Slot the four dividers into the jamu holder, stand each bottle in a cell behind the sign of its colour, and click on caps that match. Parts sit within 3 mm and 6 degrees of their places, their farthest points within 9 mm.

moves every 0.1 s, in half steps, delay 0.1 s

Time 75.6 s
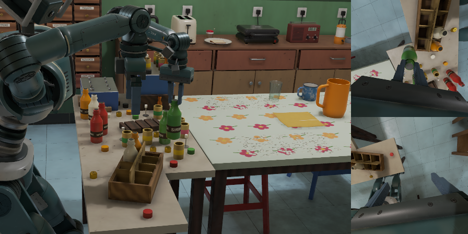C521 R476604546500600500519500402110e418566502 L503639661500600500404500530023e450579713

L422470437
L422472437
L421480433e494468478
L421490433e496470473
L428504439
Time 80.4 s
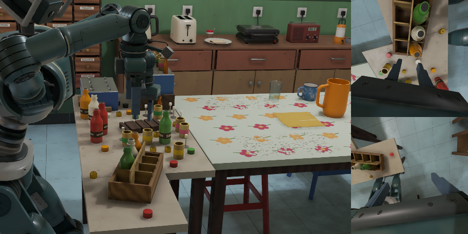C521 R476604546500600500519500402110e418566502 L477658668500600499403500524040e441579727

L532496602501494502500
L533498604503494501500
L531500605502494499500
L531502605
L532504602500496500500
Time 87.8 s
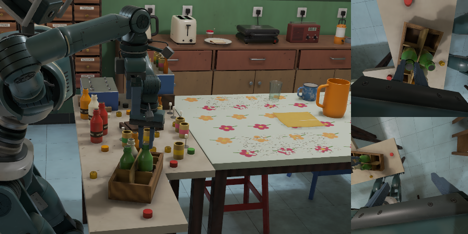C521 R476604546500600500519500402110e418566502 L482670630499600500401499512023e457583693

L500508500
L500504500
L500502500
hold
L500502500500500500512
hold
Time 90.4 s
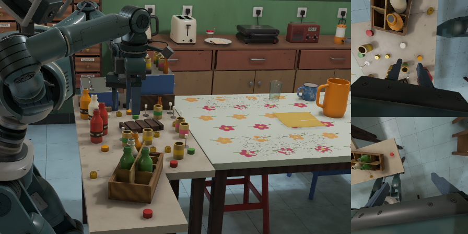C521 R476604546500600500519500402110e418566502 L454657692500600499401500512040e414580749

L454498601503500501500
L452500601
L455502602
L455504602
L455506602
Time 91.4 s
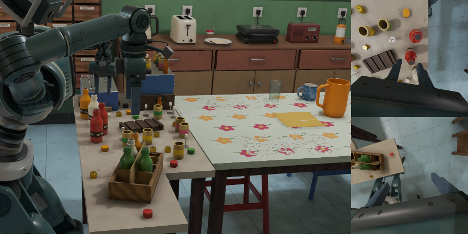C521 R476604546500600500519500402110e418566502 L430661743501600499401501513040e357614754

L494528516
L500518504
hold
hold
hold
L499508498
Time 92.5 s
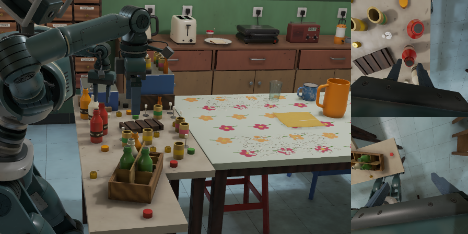C521 R476604546500600500519500402110e418566502 L429672746500600500401500513040e354614753

hold
hold
hold
L500500500500500500460
hold
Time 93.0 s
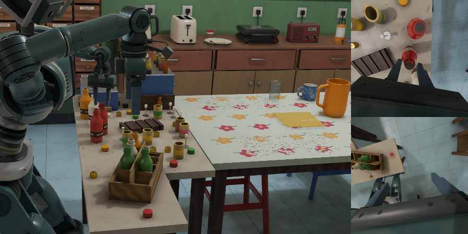C521 R476604546500600500519500402110e418566502 L429675746500600500401500512040e354614753

hold
hold
hold
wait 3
L500486500
L500470500
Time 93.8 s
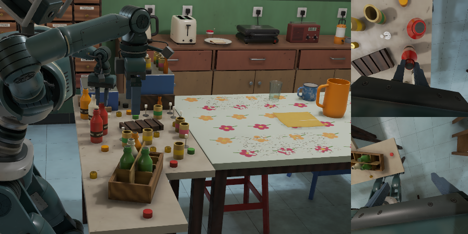C521 R476604546500600500519500402110e418566502 L429675747500600500401500513023e354614753

L502442499
L502416499
L502398499
L505394496
L512400483
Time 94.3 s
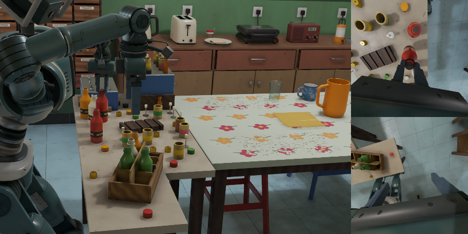C521 R476604546500600500519500402110e418566502 L429657746500600500401500513023e355613753

L523408469
L536424448
L545440431
L552458417
L552474408e582442506
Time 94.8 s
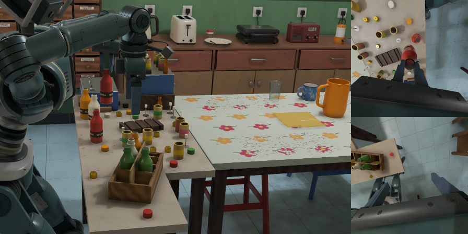C521 R476604546500600500519500402110e418566502 L438633733500600500401500513023e374601758

L550484404
L549488402
L546492399499500498500
L543492398e592444475
L541492397e593440463
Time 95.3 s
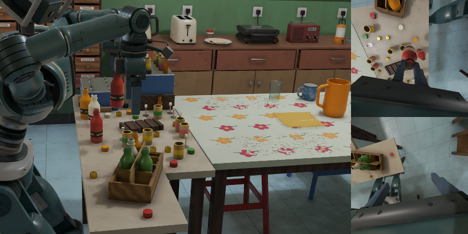C521 R476604546500600500519500402110e418566502 L450629709500600500401500513023e394589757

L540490396
L536490393
L532492393
L528492394e583460431
L525492392e576460425
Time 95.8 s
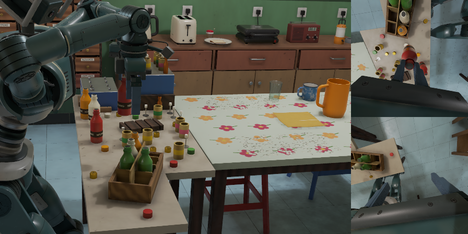C521 R476604546500600500519500402110e418566502 L459627680499600501401499512023e420575744

L522492391e570466419
L519496390e566474414
L516500391e560478411
L511504391e553484409
L509512390e548492405
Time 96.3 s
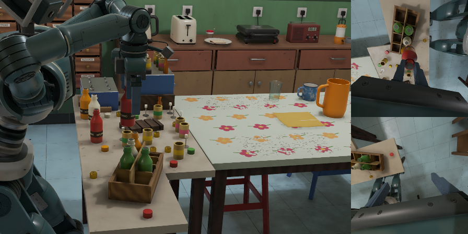C521 R476604546500600500519500402110e418566502 L464626647499600501401499512023e442565715

L508520393e542498406
L504532403
L501544416
L500556438
L501560460
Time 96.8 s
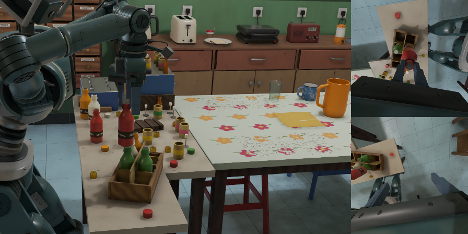C521 R476604546500600500519500402110e418566502 L465633623499600501401499512023e450567695

L501550482
L502534495
L500518500
hold
hold
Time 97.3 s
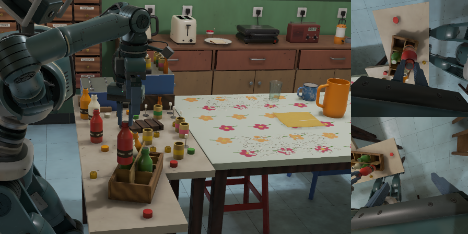C521 R476604546500600500519500402110e418566502 L465645617500600500401500512023e454572689

hold
L497506503
L495518503
L495534503498500501500
L498546501
L500552500e508518490
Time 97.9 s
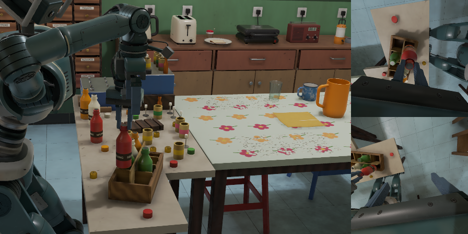C521 R476604546500600500519500402110e418566502 L464651618500600499401500512023e455575689

L499554498
L497556499
L500558500
L500554500
L500546500
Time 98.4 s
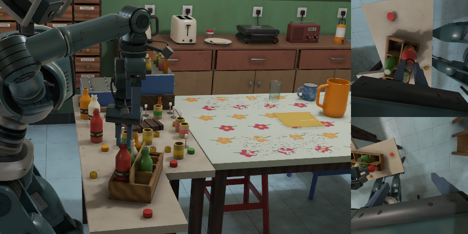C521 R476604546500600500519500402110e418566502 L464665618499600499401500512023e457581687

L500534500
L500520500
L498508501
hold
hold
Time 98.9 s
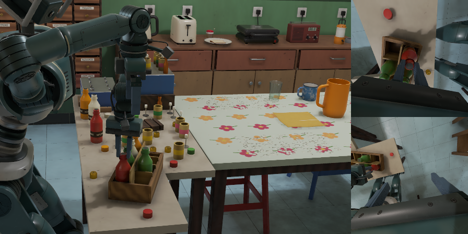C521 R476604546500600500519500402110e418566502 L464673618500600499401500512023e459585685

hold
L500502500500500500512
hold
hold
hold
L500492500
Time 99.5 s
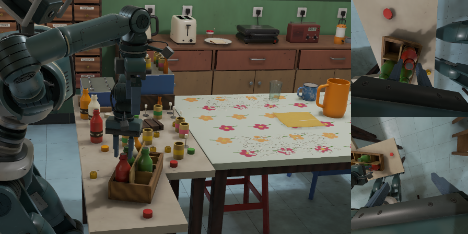C521 R476604546500600500519500402110e418566502 L464673618500600499401500512035e459585685

L500478500
L501466506
L501456517
L501454541
L499462573498500501500
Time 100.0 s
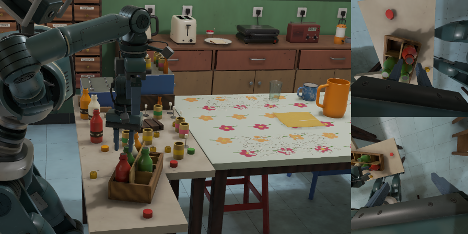C521 R476604546500600500519500402110e418566502 L464666619500600499401500512035e457581688

L497472594e469474596
L493480604498500501500e461480602
L491486608498500501505e452488606
L486490608498500501500e444496607
L482492608498500501500e435500603
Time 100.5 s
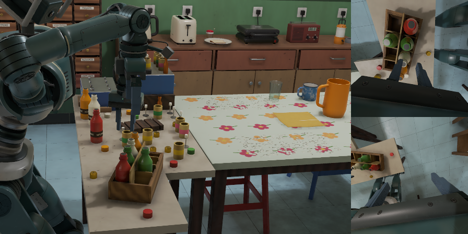C521 R476604546500600500519500402110e418566502 L463659644500600497401500512039e448575714

L476494606498500501500e426504598
L472496606498500501500e415512597
L469496605498500501500e405518590
L466496606498500501500e394524585
L462498604498500501500e385532575
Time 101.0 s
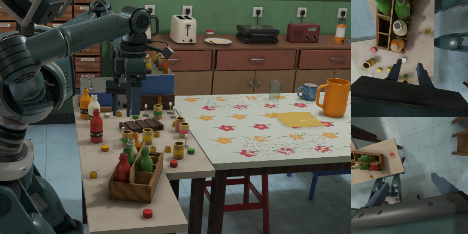C521 R476604546500600500519500402110e418566502 L456657673500600494401501512040e426578741

L457498602498500501500
L451500600499500503500e371566555
L446502598499498503500
L443504597499498503500
L442506593498500501500
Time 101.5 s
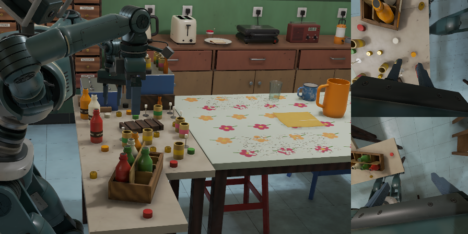C521 R476604546500600500519500402110e418566502 L444657701499600490401500512040e391593758

L438512590
L441520582499500503500
L448528568
L464532545
L482532524
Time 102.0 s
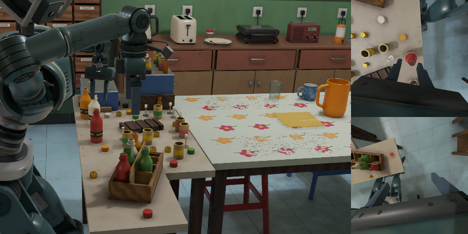C521 R476604546500600500519500402110e418566502 L428661723499599488401500513040e358613754

L495524509
L499510503
L500502500
hold
hold
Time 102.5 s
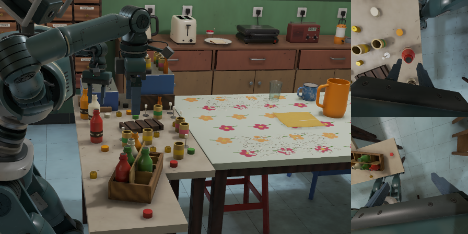C521 R476604546500600500519500402110e418566502 L426666726498599488401500513040e354615753

L502510499
L503520497
L503528497
L501532497
L500528500e502484504
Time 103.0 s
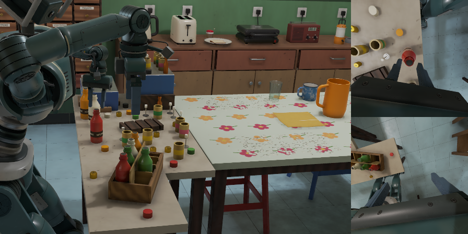C521 R476604546500600500519500402110e418566502 L427671725498599488401500512040e355614753

L500520500
L500512500
hold
hold
L500498500500500500460
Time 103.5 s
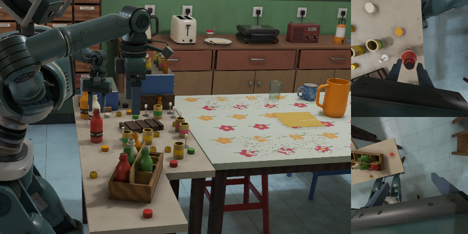C521 R476604546500600500519500402110e418566502 L427675725498599488401500512040e356612754

hold
hold
hold
hold
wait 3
L502488499
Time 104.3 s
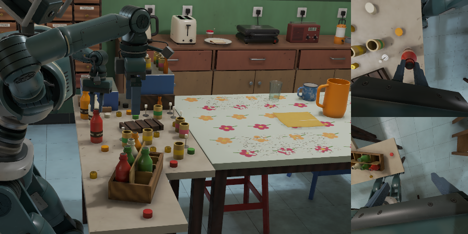C521 R476604546500600500519500402110e418566502 L427675725498599488401500512023e356612754

L502472499
L502444499
L500422500
L500414500
L505418496
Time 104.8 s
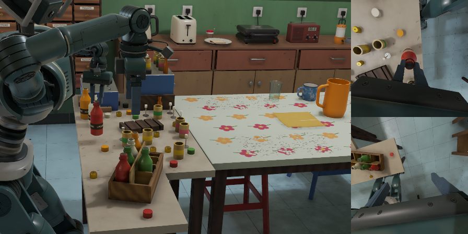C521 R476604546500600500519500402110e418566502 L427661725498599488401500512023e356612754

L513432476
L524446456
L535456433499500498500
L543460416
L545466411
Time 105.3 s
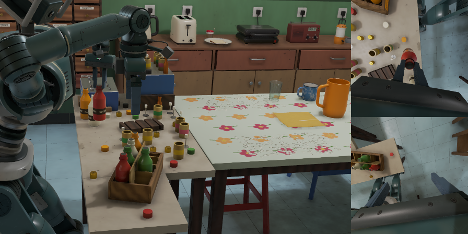C521 R476604546500600500519500402110e418566502 L431646716499599488401500513023e367606757

L546470408e609434502
L548474407e612430490
L549474407e614428476
L548478405e613434463
L548478405e608442452
